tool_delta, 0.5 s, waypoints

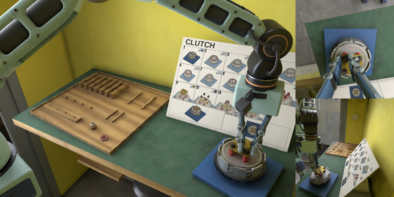R 229 479 497, 0 100 0, -90 0 44, 18. Base. Camera 610, -3 54 84, 100 6 0

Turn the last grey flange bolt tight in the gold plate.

R500500500500500378500 B500500500
